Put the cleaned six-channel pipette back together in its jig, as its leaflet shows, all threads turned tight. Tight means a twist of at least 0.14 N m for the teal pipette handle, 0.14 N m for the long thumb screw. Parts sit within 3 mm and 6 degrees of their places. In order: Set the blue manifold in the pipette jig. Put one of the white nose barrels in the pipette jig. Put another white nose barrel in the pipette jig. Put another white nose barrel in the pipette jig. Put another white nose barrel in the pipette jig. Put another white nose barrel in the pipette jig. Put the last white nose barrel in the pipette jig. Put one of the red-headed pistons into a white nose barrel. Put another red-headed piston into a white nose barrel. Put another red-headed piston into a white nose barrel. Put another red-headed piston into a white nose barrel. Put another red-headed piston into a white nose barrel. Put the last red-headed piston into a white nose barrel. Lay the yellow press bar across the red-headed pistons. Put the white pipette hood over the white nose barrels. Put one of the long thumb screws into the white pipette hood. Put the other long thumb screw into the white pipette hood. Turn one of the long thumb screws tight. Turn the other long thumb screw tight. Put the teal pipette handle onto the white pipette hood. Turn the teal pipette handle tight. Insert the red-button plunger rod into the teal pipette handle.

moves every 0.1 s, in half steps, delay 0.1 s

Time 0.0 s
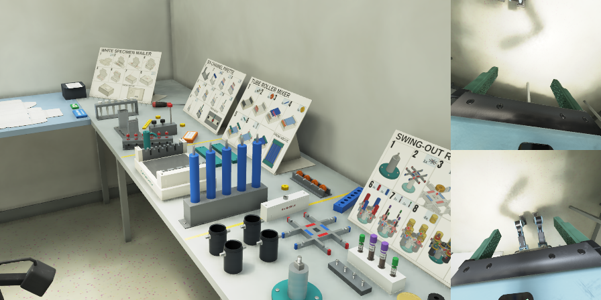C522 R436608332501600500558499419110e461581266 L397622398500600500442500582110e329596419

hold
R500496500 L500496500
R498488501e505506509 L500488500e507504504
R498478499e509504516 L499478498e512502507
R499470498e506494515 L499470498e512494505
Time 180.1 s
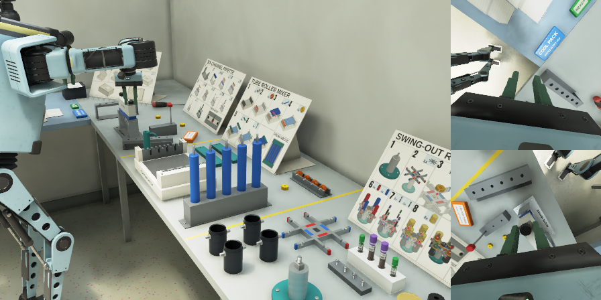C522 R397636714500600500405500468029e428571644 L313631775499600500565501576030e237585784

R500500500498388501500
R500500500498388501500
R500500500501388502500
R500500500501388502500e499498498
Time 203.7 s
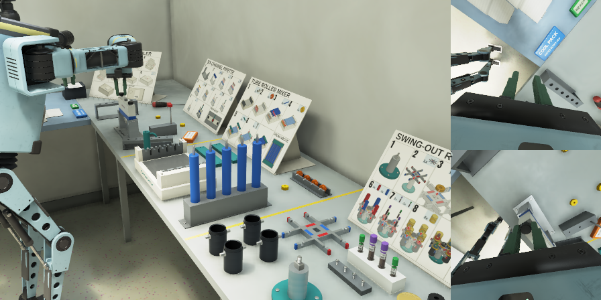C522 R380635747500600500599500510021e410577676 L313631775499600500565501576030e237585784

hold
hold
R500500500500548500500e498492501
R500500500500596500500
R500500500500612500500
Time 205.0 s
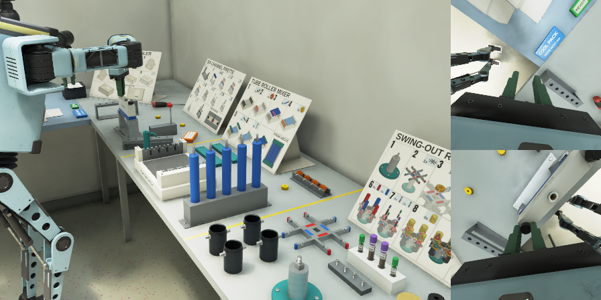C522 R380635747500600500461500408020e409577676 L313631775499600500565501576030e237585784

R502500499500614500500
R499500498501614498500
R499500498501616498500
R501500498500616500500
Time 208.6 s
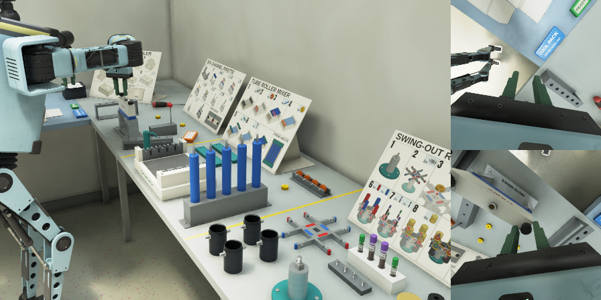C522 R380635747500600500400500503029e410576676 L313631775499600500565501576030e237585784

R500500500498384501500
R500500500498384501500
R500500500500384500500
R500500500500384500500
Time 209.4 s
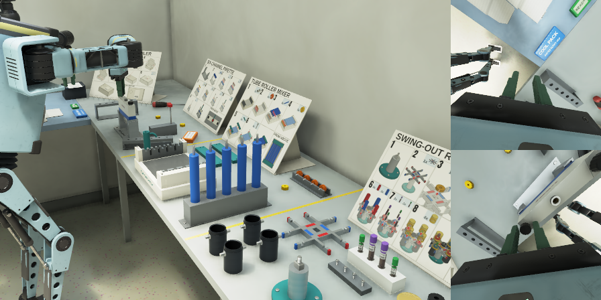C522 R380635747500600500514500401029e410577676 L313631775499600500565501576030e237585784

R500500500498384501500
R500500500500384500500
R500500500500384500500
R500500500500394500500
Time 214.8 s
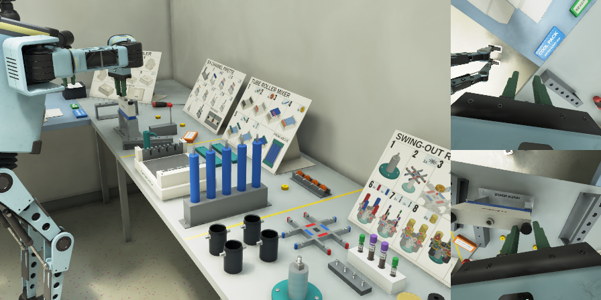C522 R380636747500600500412500547029e410577676 L313631775499600500565501576030e237585784

R500500500500384500500
R500498500500384500500e499492502
R500500500498386501500
R501500502500386500500
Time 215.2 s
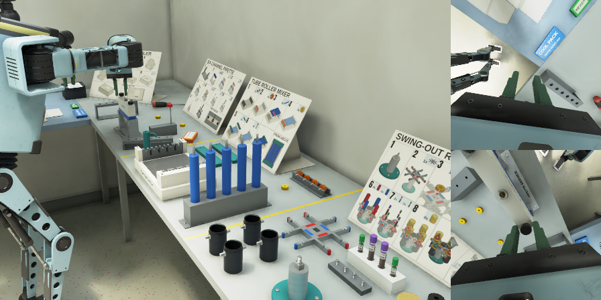C522 R380635747500600500407500463029e410576676 L313631775499600500565501576030e237585784

R500502500500386500500
R500498500500386500500
R500500500498384501500
R500500500498384501500
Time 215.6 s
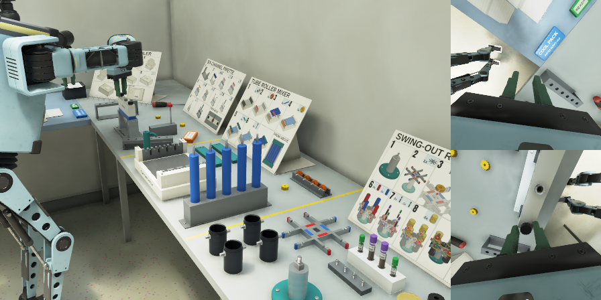C522 R380635747500600500468500405029e410576676 L313631775499600500565501576030e237585784

R500500500500386500500
R500500500500386500500
R500500500500386500500
R500500500500384500500
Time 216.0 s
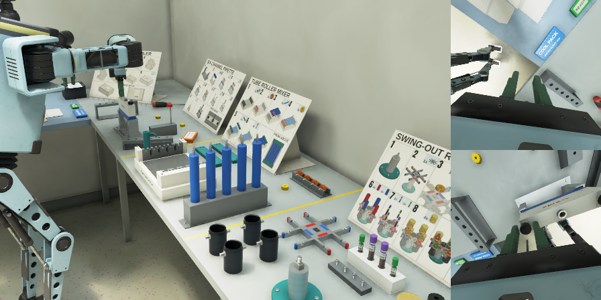C522 R380636747500600500551500414029e410577676 L313631775499600500565501576030e237585784

R500500500498386501500
R500500500498412501500
R500500500500458500500
R500500500500488500471
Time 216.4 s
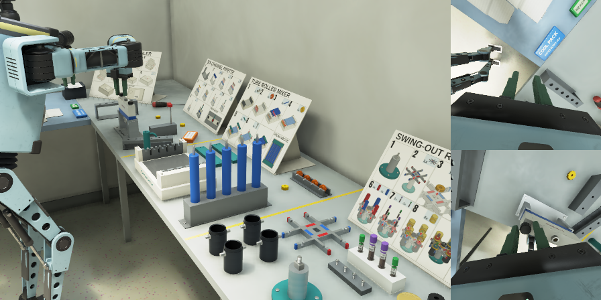C522 R380636747500600500595500469029e410577676 L313631775499600500565501576030e237585784

hold
hold
hold
hold
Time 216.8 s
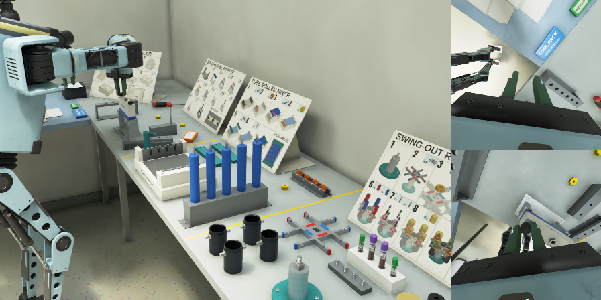C522 R380636747500600500596500471020e410577676 L313631775499600500565501576030e237585784

hold
R500500500500548500500
R500500500502598499500e500494500
R500500500502614499500
R500500500500614500500
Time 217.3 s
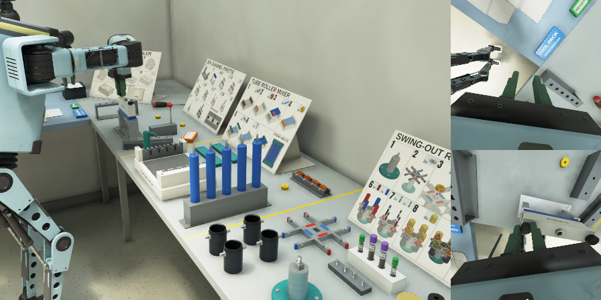C522 R380636747500600500565500424020e410576676 L313631775499600500565501576030e237585784

R500500500500614500500
R500500500500614500500
R500500500500616500500
R500500500499616498500
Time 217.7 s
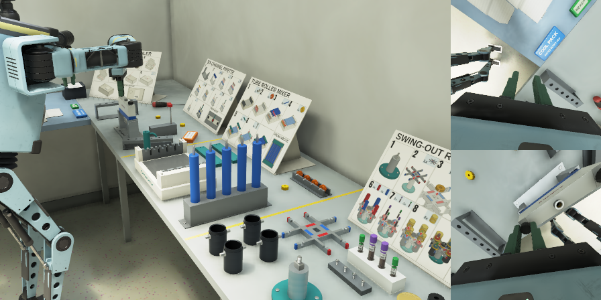C522 R380636747500600500483500401020e410577676 L313631775499600500565501576030e237585784

R500500500501614498500
R500500500502614499500
R500500500500616500500e502494499
R502500499500616500500
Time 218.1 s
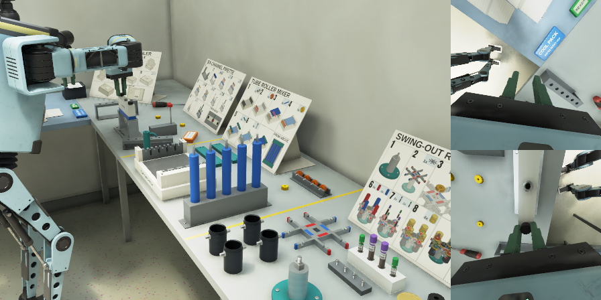C522 R380636747500600500414500449020e410576676 L313632775499600500565501576030e237585784

R500500500500616500500
R499500498501614498500
R499500498499614498500
R500500500500616500500
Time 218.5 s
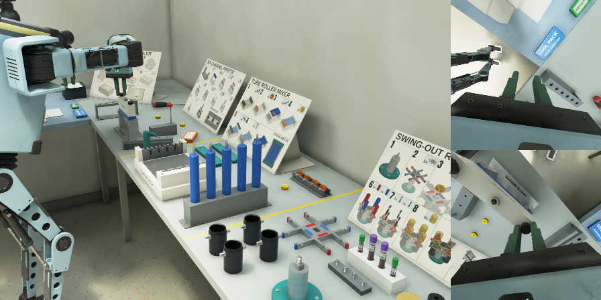C522 R380636747500600500405500532020e410576676 L313631775499600500565501576030e237585784

R500500500500616500500
R500500500500614500500
R500500500500614500500
R500500500499614498500
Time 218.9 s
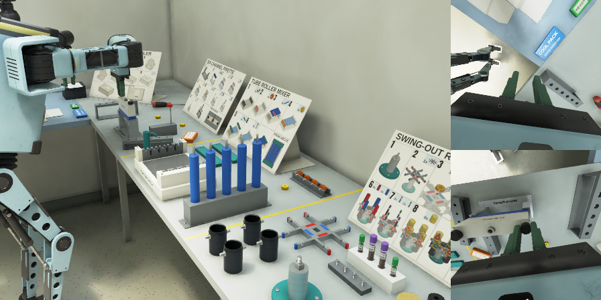C522 R380636747500600500463499593020e410577676 L313631775499600500565501576030e237585784

R500500500499616498500e497494503
R500500500500616500500
R500500500500616500500
R500500500500606500500
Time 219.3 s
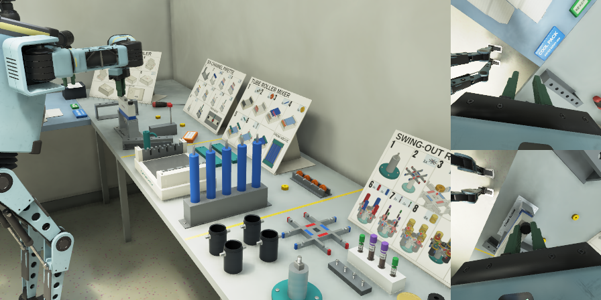C522 R380636747500600500548500588020e410576676 L313631775499600500565501576030e237585784

R500500500500566500500
R500500500500524500500
hold
hold
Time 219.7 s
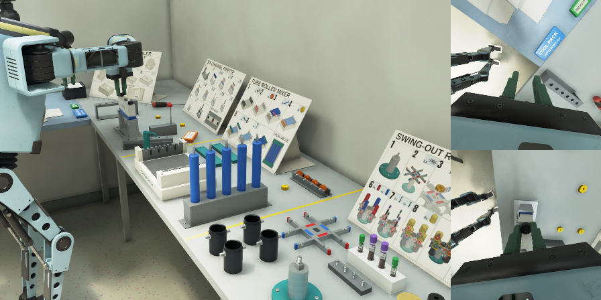C522 R380636747500600500571500570020e410577676 L313631775499600500565501576030e237585784

R500500500500500500510
R500500500500500500509
hold
hold
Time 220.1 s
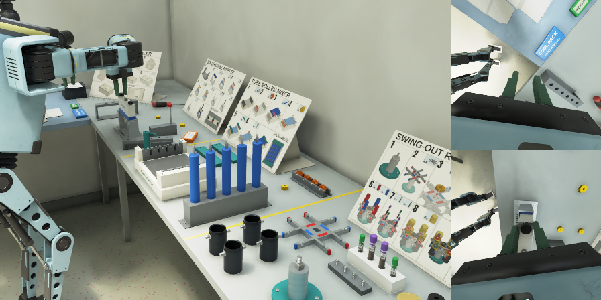C522 R380636747500600500571500570029e410577676 L313631775499600500565501576030e237585784

R500500500500492500500
R500500500500452500500
R500500500498410501500
R500500500498392501500
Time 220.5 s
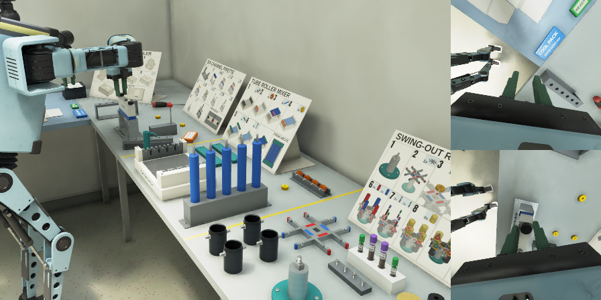C522 R380636747500600500543500590029e410577676 L313631775499600500565501576030e237585784

R500500500500388500500
R500500500500386500500
R500500500500386500500
R500500500500386500500
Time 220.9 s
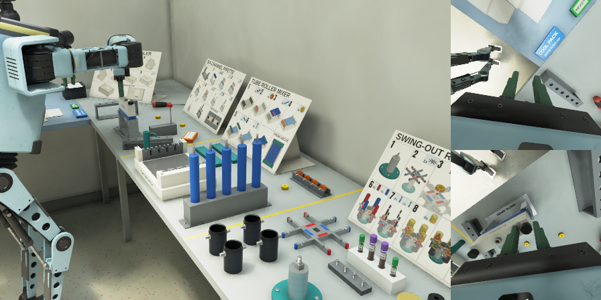C522 R380636747500600500460500592029e410577676 L313631775499600500565501576030e237585784

R500500500500386500500
R500500500500386500500
R500500500500386500500e500492500
R500500500498388501500
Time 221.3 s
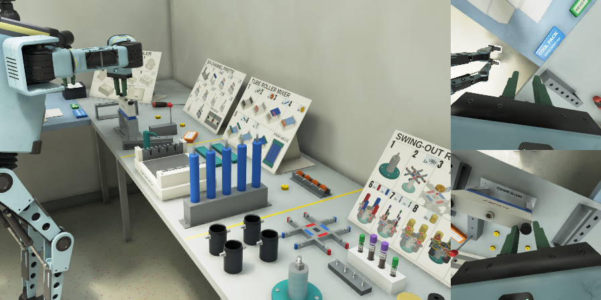C522 R380636747500600500404500530029e410576676 L313631775499600500565501576030e237585784

R500498500498388501500
R500500500498386501500
R500500500500386500500
R500500500501386502500
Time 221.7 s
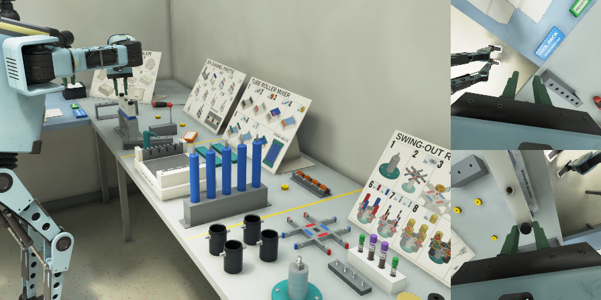C522 R380636747501600500415500447029e410576676 L313632775499600500565501576030e237585784

R500500500501386502500
R500500500500388500500
R500500500500388500500
R500500500498386501500
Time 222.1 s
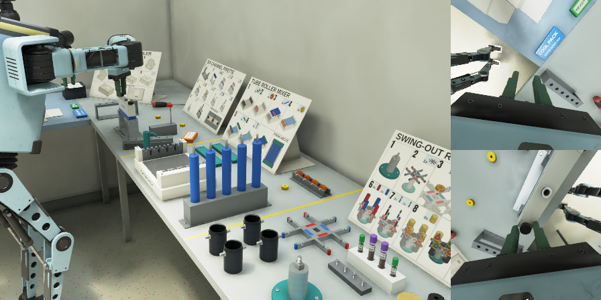C522 R380636747500600500484500401029e410577676 L313631775499600500565501576030e237585784

R500500500498386501500
R500500500500386500500
R500500500500386500500
R500500500500386500500
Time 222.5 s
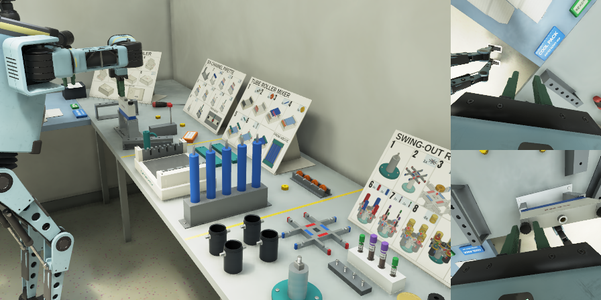C522 R380636747500600500564500424029e410577676 L313631775499600500565501576030e237585784

R501500502500394500500
R500500500500434500500
R500500500500478500471
hold
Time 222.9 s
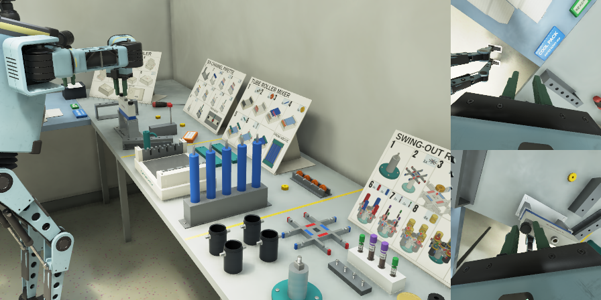C522 R380636747500600500594500465027e410577676 L313631775499600500565501576030e237585784

hold
hold
hold
hold
R500500500500548500500
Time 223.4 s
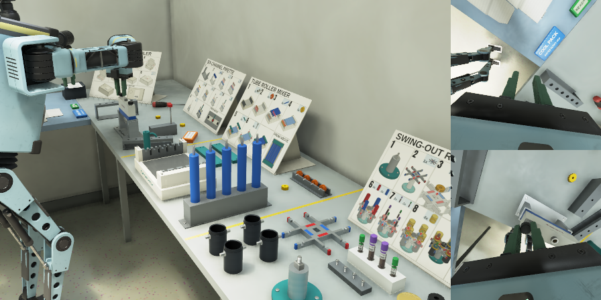C522 R380636747500600500593500464020e410577676 L313631775499600500565501576030e237585784

R500500500500594500500e499492502
R500500500500612500500
R500500500500614500500
R500500500500612500500
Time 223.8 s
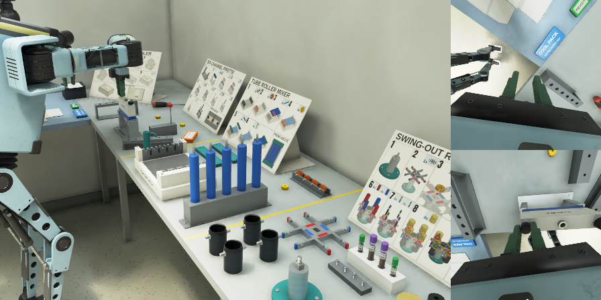C522 R380636747500600500542500409020e410576676 L313631775499600500565501576030e237585784

R500500500500612500500
R500500500500614500500
R500500500502614499500
R500500500501614498500
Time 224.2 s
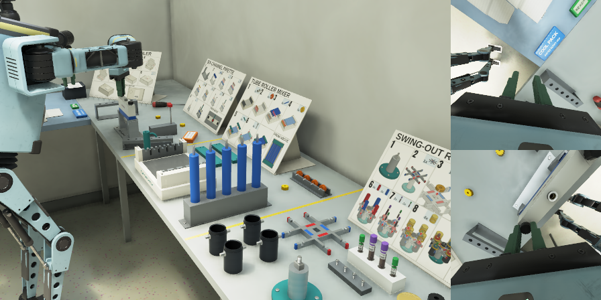C522 R380636747500600500459500409020e410576676 L313631775499600500565501576030e237585784

R502500499500614500500
R502500499500614500500
R500500500500612500500
R499500498501612498500
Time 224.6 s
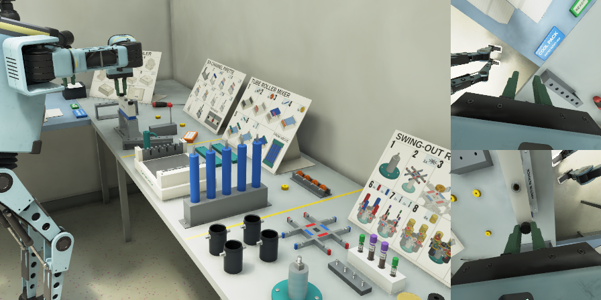C522 R380636747500600500404500471020e410577676 L313631775499600500565501576030e237585784

R499500498501614498500e500492500
R502500499500614500500
R502500499500614500500
R500500500500614500500
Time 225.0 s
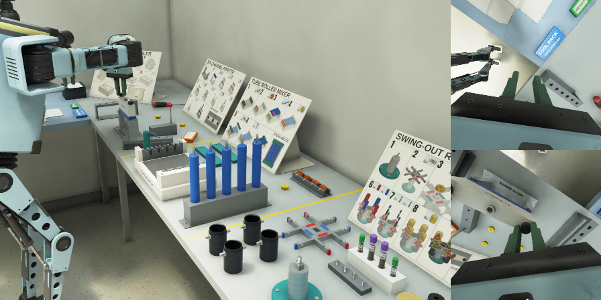C522 R380636747500600500416500554020e410576676 L313631775499600500565501576030e237585784

R500500500499612498500
R500500500499612498500
R500500500500614500500
R500500500500614500500
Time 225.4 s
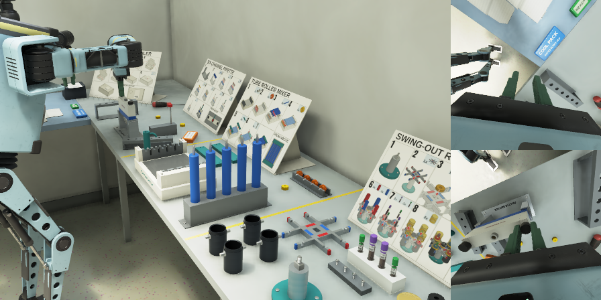C522 R380636747500600500485500599020e410577676 L313631775499600500565501576030e237585784

R500500500500614500500
R500500500500614500500e501494502
R500500500500604500500
R500500500499566498500
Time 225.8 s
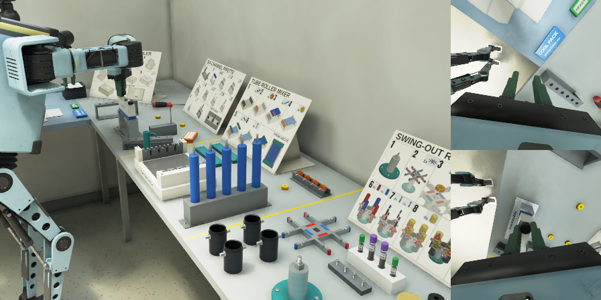C522 R380636747500600500563500578020e410576676 L313632775499600500565501576030e237585784

hold
R500500500500504500500
hold
R500500500500500500510
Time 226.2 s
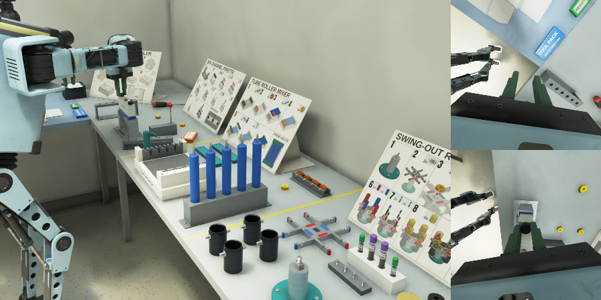C522 R380636747500600500571500570020e410576676 L313631775499600500565501576030e237585784

R498500501500500500509
hold
R500500500
R500500500500492500500
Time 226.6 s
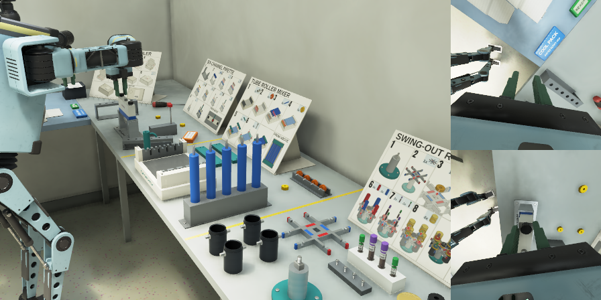C522 R380636747500600500571500570029e410576676 L313631775499600500565501576030e237585784

R500500500500452500500
R500500500500412500500
R500500500500394500500
R500500500500390500500
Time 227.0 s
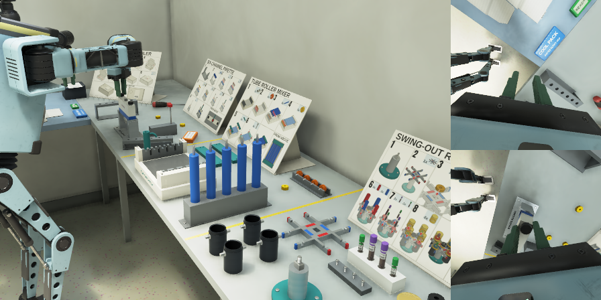C522 R380636747500600500524500597029e410576676 L313631775499600500565501576030e237585784

R500500500500390500500
R500500500498390501500
R500500500498390501500
R500500500500390500500
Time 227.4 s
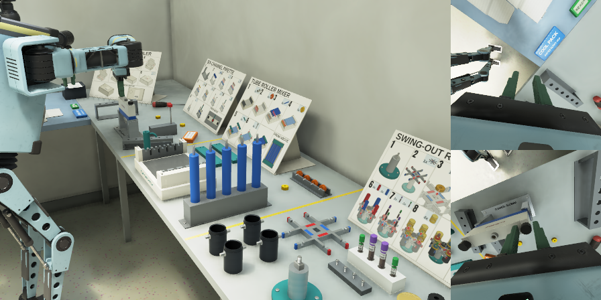C522 R380636747500600499444501583029e410577676 L313631775499600500565501576030e237585784

R500500500500390500500
R500500500500390500500
R500500500500388500500
R500500500500388500500
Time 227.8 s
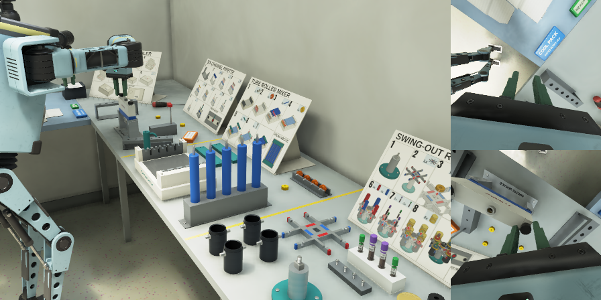C522 R380636747501600500401501514029e410577676 L313631775499600500565501576030e237585784

R500500500498390501500
R500500500498390501500
R500498500501390502500e500492500
R500498500501390502500
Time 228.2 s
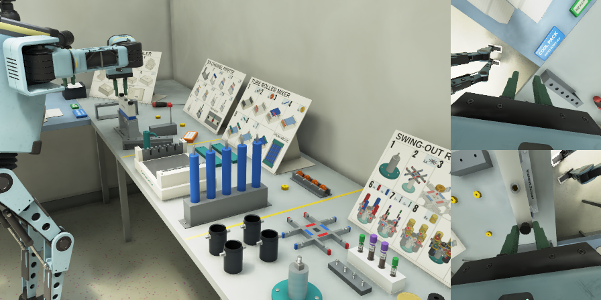C522 R380636747500600500423500436029e410576676 L313631775499600500565501576030e237585784

R502500499500390500500
R500504500498390501500
R500500500498390501500
R500498500500390500500
